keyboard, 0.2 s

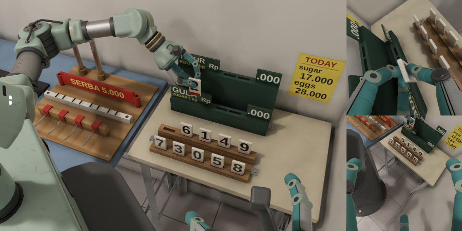R 86 422 177, -9 66 74, 98 21 -7, 142, tips 0 -82 147, 71 41 147, -71 41 147. L 31 645 728, 67 68 -30, -41 -1 -91, 2, tips 0 12 146, 5 -6 144, -6 -6 144. Base. Camera 836, -4 74 67, 100 5 0

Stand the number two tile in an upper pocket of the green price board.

L> d36 r21 w22 z21
